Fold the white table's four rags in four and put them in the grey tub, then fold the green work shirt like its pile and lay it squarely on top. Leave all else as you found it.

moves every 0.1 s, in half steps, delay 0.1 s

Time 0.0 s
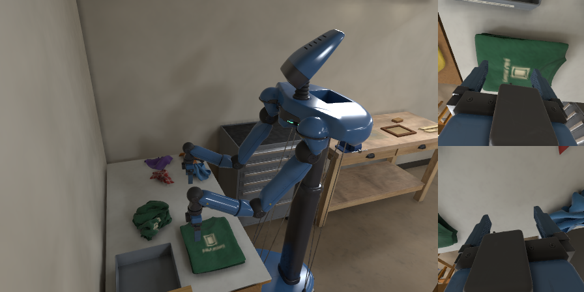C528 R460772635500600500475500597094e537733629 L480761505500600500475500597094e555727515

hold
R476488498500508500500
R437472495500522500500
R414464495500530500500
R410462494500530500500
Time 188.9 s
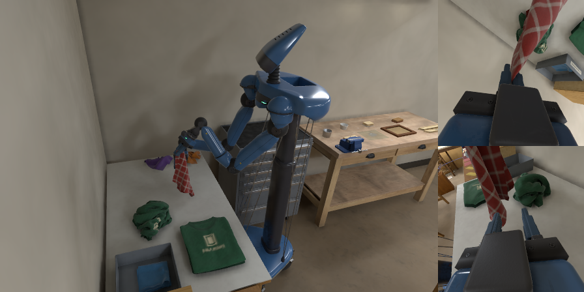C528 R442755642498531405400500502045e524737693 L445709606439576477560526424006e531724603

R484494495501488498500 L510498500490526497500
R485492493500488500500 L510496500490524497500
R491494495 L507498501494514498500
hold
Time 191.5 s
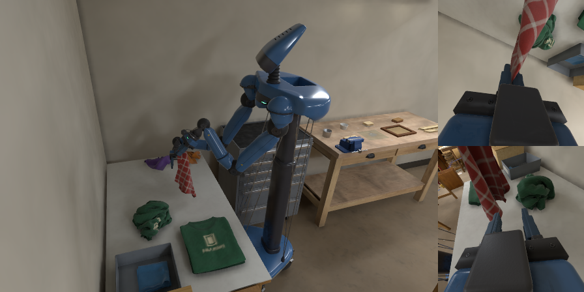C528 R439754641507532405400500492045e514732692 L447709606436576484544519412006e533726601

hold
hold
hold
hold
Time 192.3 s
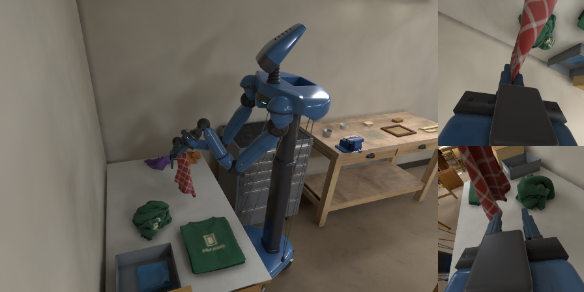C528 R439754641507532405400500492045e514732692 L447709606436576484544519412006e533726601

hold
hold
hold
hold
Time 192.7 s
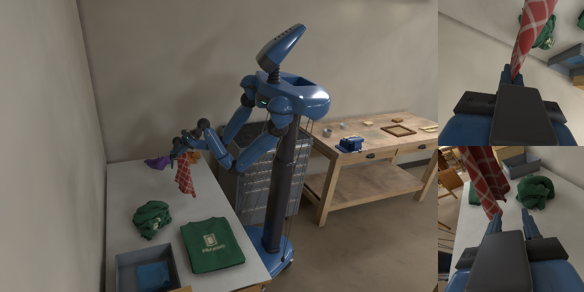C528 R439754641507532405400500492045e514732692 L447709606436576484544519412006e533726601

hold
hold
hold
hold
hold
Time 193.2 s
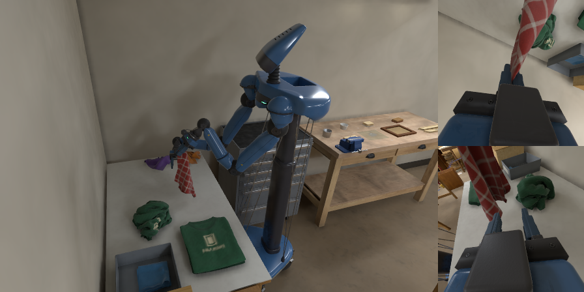C528 R439754641507532405400500492045e514732692 L447709606436576484544519412006e533726601

hold
hold
hold
hold
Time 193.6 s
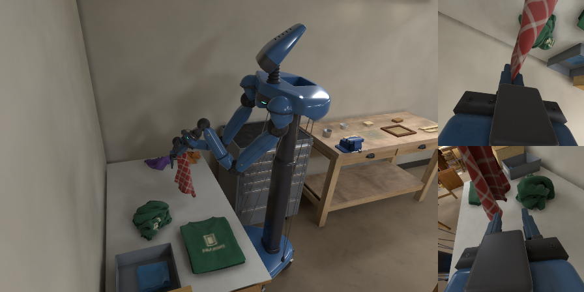C528 R439754641507532405400500492045e514732692 L447709606436576484544519412006e533726601

hold
hold
hold
hold
hold
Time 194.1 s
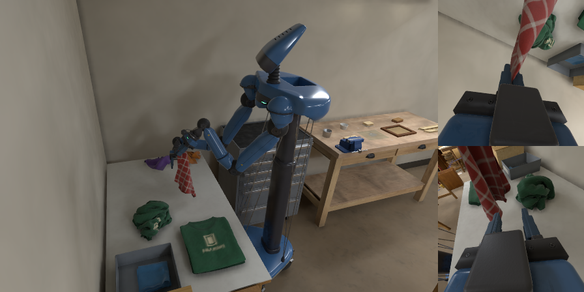C528 R439754641507532405400500492045e514732692 L447709606436576484544519412006e533726601

hold
hold
hold
hold
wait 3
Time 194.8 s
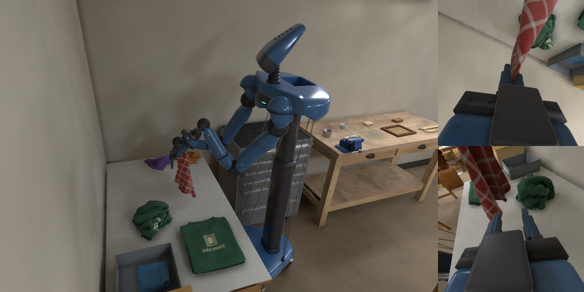C528 R439754641507532405400500492045e514732692 L447709606436576484544519412006e533726601

hold
hold
hold
hold
hold
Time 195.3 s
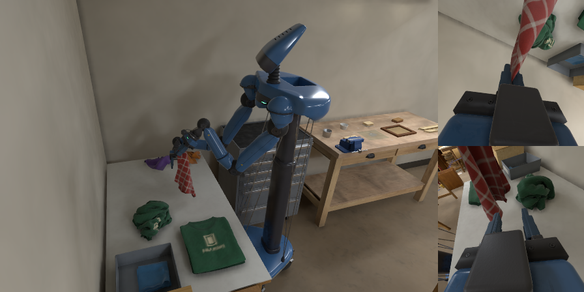C528 R439754641507532405400500492045e514732692 L447709606436576484544519412006e533726601

hold
hold
hold
hold
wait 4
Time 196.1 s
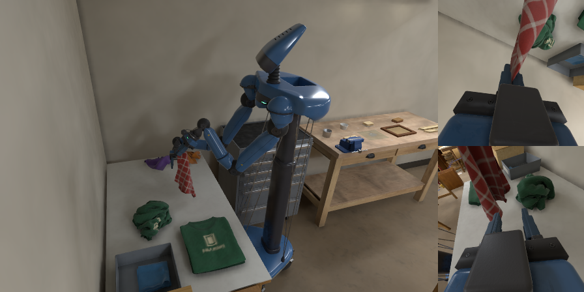C528 R439754641507532405400500492045e514732692 L447709606436576484544519412006e533726601

hold
hold
hold
hold
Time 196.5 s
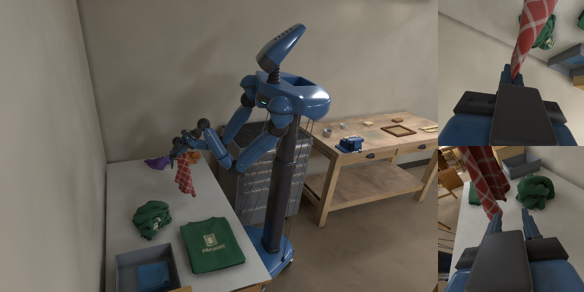C528 R439754641507532405400500492045e514732692 L447709606436576484544519412006e533726601

hold
hold
hold
hold
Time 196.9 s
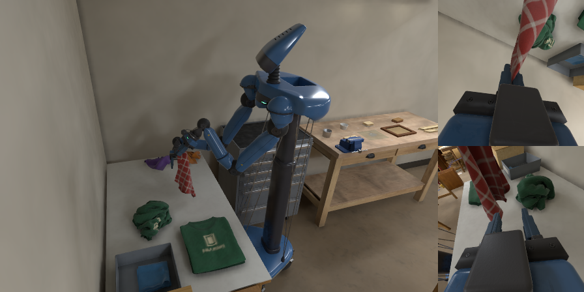C528 R439754641507532405400500492045e514732692 L447709606436576484544519412006e533726601

hold
hold
hold
hold
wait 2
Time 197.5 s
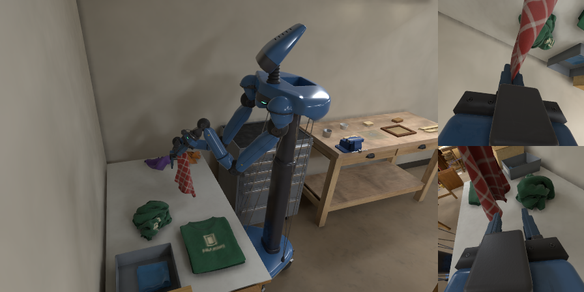C528 R439754641507532405400500492045e514732692 L447709606436576484544519412006e533726601

hold
hold
hold
hold
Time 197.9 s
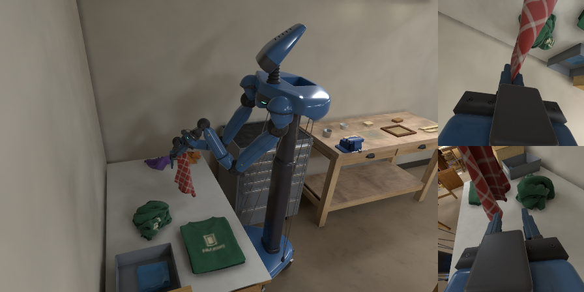C528 R439754641507532405400500492045e514732692 L447709606436576484544519412006e533726601

hold
hold
hold
hold
hold
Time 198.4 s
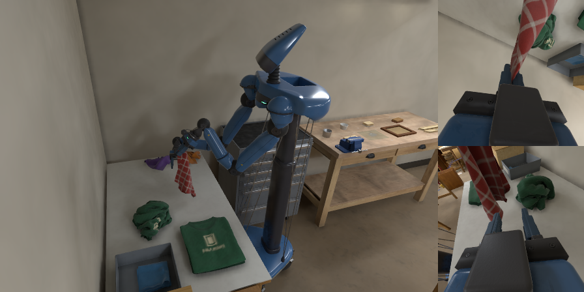C528 R439754641507532405400500492045e514732692 L447709606436576484544519412006e533726601

hold
hold
hold
hold
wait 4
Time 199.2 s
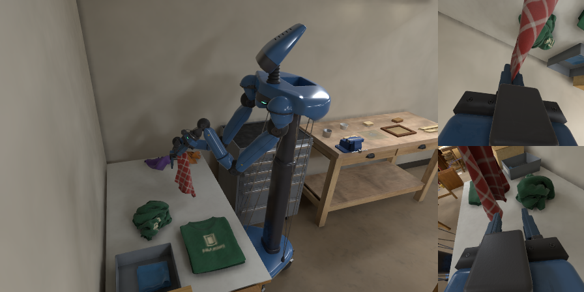C528 R439754641507532405400500492045e514732692 L447709606436576484544519412006e533726601

hold
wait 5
R498498506502498501500 L498502512498508499500
R493498512503494500500 L495504522497516495500
R490498515503494500500 L495504525496520492500
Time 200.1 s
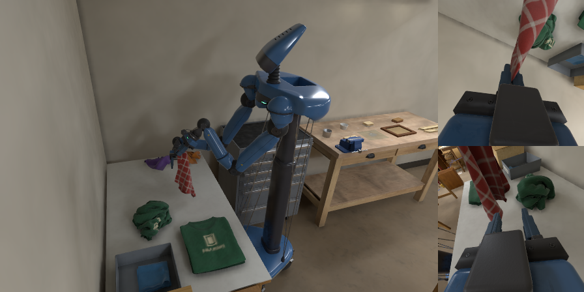C528 R438754641508532406400500492045e514732693 L447709607436576485542518411006e533726601

R490498515504494501500 L495504525496520492500
R493498515504494501500 L495504525497520495500
R491496514504494501500 L497504526497520495500
R491496514504494501500 L498504524498520493500
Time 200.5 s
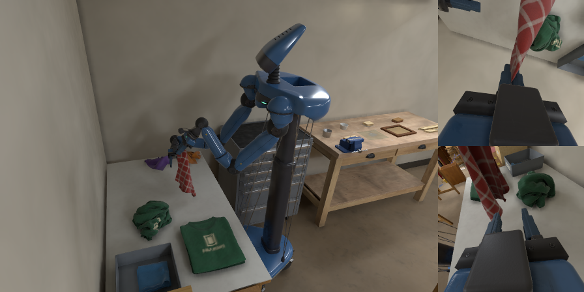C528 R436754645512535407401500487045e509730694 L446710613439579492529513405006e531725602

R491496514504496501500 L498504524498520493500
R493498515504496501500 L497504523495520493500
R493498515503494500500 L495504525495520493500
R490498515503494500500 L495504525498520493500
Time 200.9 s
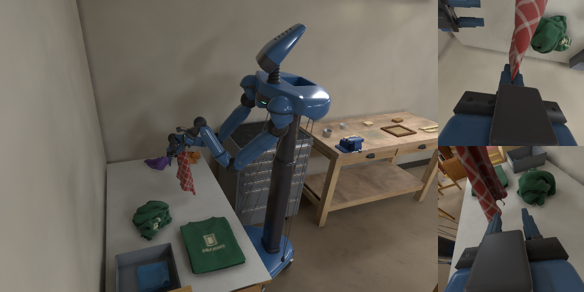C528 R434753648516538409401500483045e505727695 L445711618442582499515509402006e529723603

R491498514504494501500 L498504524498520493500
R491496514504494501500 L497504523497518495500
R493496512504496501500 L498504522497518495500
R495498509 L500502513498512496500
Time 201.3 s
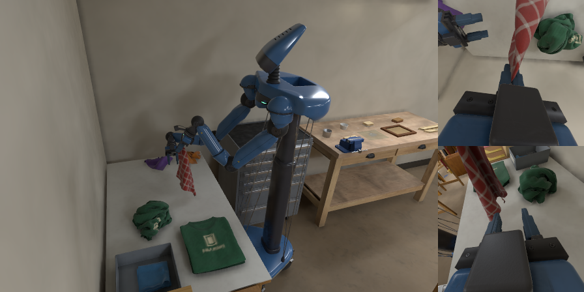C528 R432753651520540410402500479045e500724696 L444712624447585505501506400006e527721604

R500500503500498500500
hold
hold
hold
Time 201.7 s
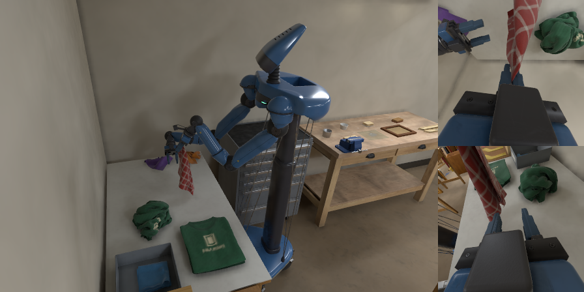C528 R432752652521541411403500477045e499722696 L444713625449586507496505400006e526721604

hold
hold
hold
hold
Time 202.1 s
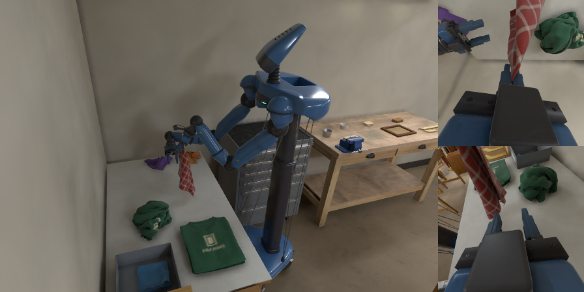C528 R432752652521541411403500477045e499722696 L444713625449586507496506400006e526721604

hold
hold
hold
hold
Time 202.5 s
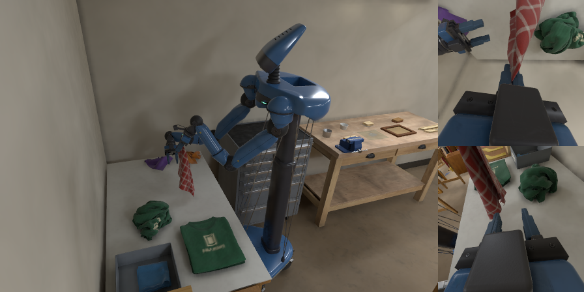C528 R432752652521541411403500477045e499722696 L444713625449586507496506400006e526721604

hold
hold
hold
hold
hold
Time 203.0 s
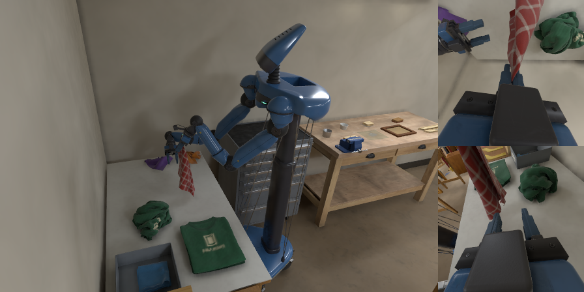C528 R432752652521541411403500477045e499723696 L444713625449586507496506400006e526721604

hold
hold
hold
hold
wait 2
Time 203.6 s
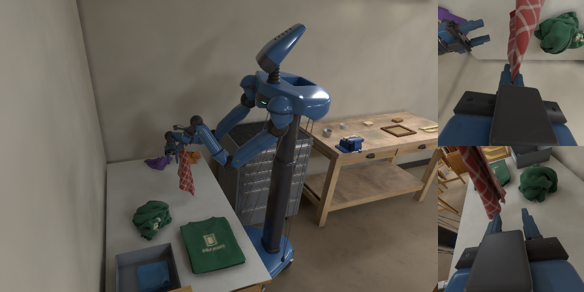C528 R432752652521541411403500477045e499722696 L444713625449586507496505400006e526721604

hold
R513508487497500500489
R526516475493500499500
R531518468491500498500
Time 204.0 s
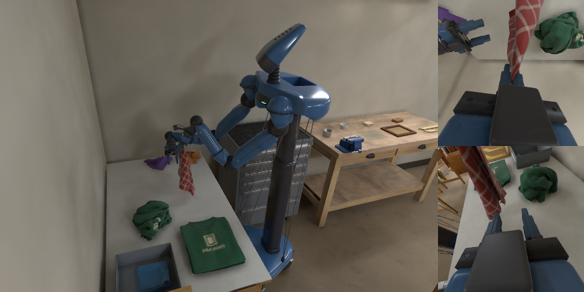C528 R433753651521540411403500477045e500723696 L444713625449586507496505400006e526721604

R531514468491500498500
R526514467491500498500
R522514466490500497500
R519514467490500497500
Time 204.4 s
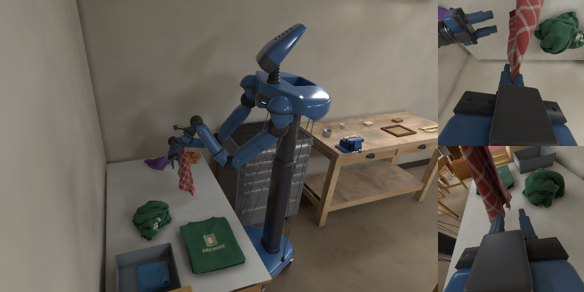C528 R439757644521534408403500477034e506728693 L444713625449586507496505400006e526721604

R516514464491502498500
R513512462
R513512462498500499500
R511512460
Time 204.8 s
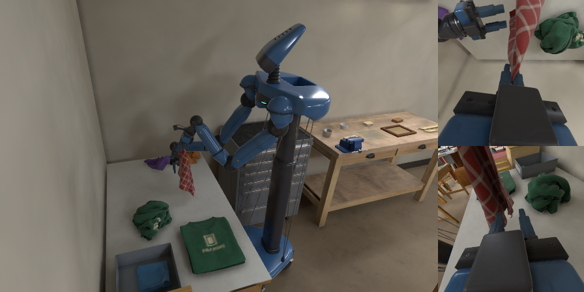C528 R443760636521528406402500478034e509730691 L444713625449586507496505400006e526721604

R510512459
R510510459
R507508462
R505504475
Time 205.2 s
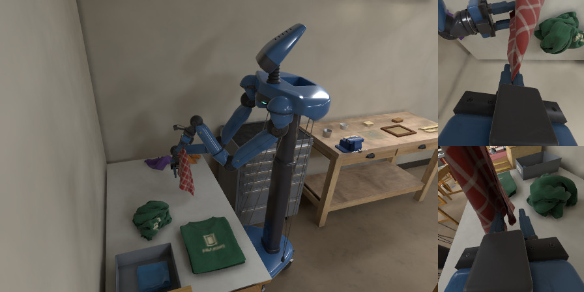C528 R445763627522528406403500477034e510730687 L444713625449586507496505400006e526721604

hold
hold
hold
hold
hold
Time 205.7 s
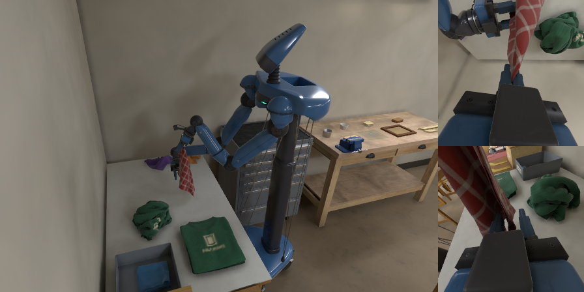C528 R446763624522528406403500478034e511731686 L444713625449586507496506400006e526721604

hold
hold
hold
hold
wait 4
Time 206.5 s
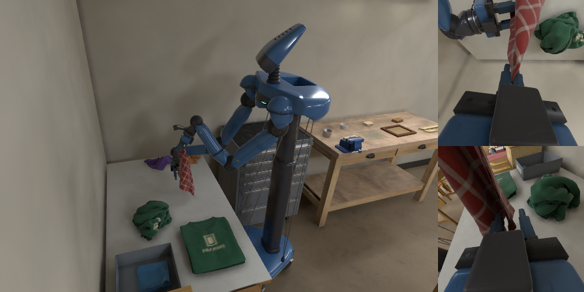C528 R446763624522528406403500478034e511731686 L444713625449586507496505400006e526721604

hold
hold
hold
hold
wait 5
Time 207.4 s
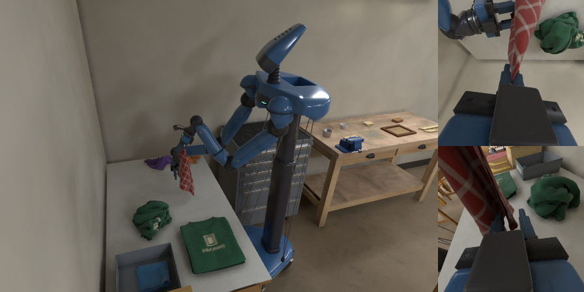C528 R446763624522528406403500478034e511731686 L444713625449586507496505400006e526721604

hold
hold
hold
hold
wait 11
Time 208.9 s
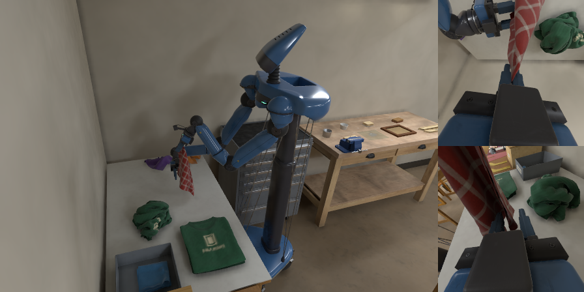C528 R446763624522528406403500478034e511731686 L444713625449586507496505400006e526721604

hold
hold
hold
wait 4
R501498506499500502466
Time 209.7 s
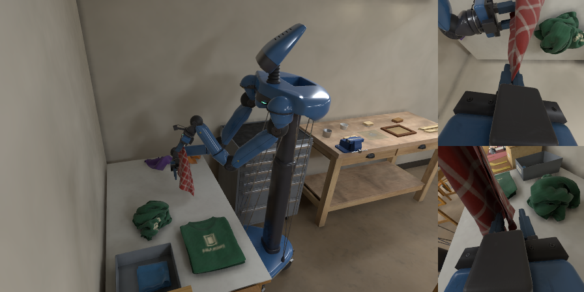C528 R446763624522528406403500478034e511731686 L444713625449586507496505400006e526721604

R498496512
hold
hold
hold
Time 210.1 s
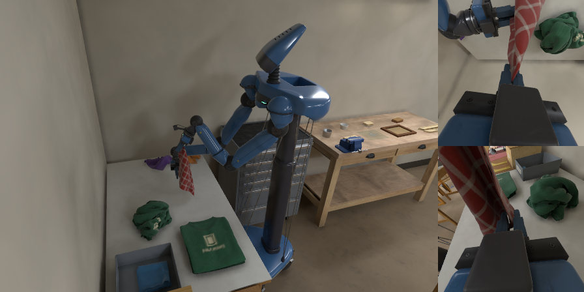C528 R445763625521527406403500478008e511731687 L444713625449586507496505400006e526721604

hold
hold
hold
L502498501
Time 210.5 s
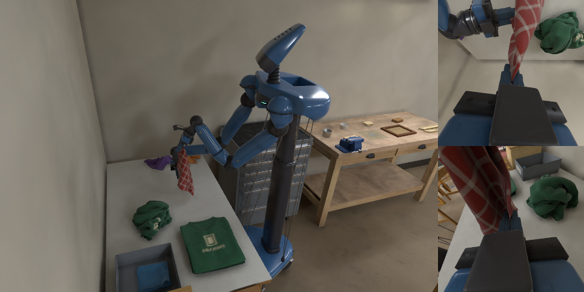C528 R445763625521527406403499478006e511731687 L444713625449586507496506400006e526721604

hold
hold
hold
hold
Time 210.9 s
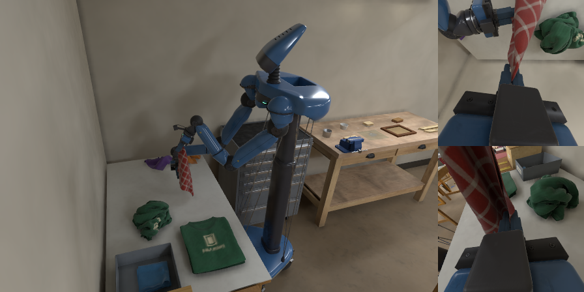C528 R445763625521527406403500478006e511731687 L444713625449586507496505400006e526720604

hold
hold
hold
hold
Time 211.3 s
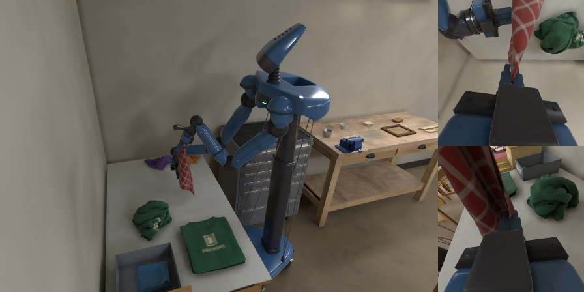C528 R445763625521527406403500478006e511731687 L444713625449586507496505400006e526720604

hold
hold
hold
hold
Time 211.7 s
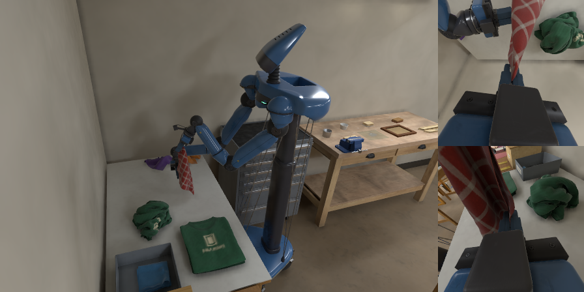C528 R445763625521527406403500478006e511731687 L444713625449586507496505400006e526720604

hold
hold
hold
hold
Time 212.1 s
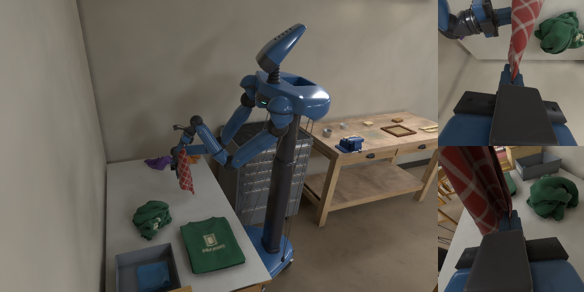C528 R445763625521527406403500478006e511731687 L444713625449586507496505400006e526720604

hold
hold
hold
hold
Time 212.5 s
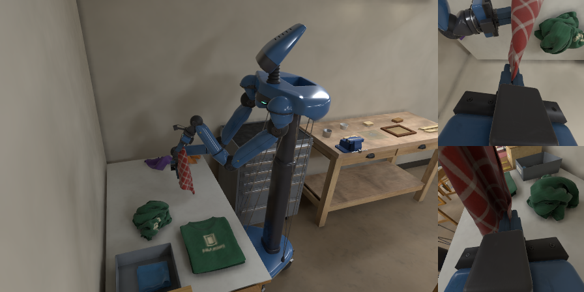C528 R445763625522527406403500477006e511731687 L444713625449586507496505400006e526720604

hold
hold
hold
hold
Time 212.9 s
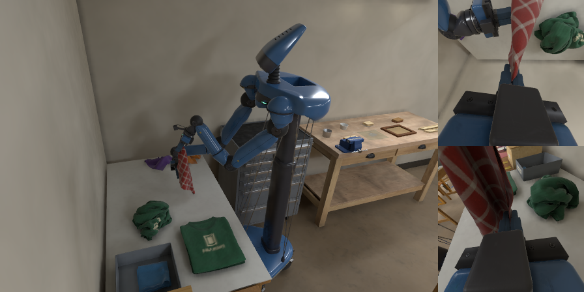C528 R445763625522527406403500477006e510730687 L444713625449586507496505400006e526720604

hold
hold
hold
hold
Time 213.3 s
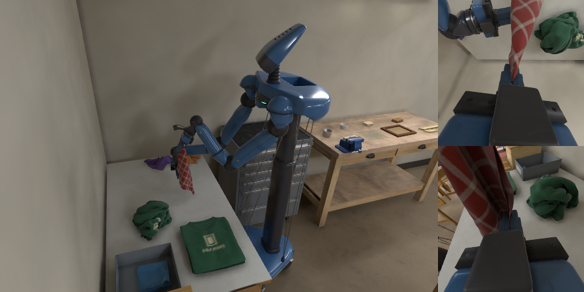C528 R445763625521527406403500478006e511731687 L444713625449586507496505400006e526720604

hold
hold
hold
hold
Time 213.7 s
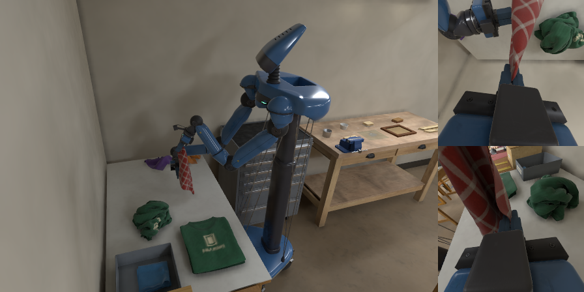C528 R445763625522527406403500477006e510730687 L444713625449586507496505400006e526720604

hold
hold
hold
hold
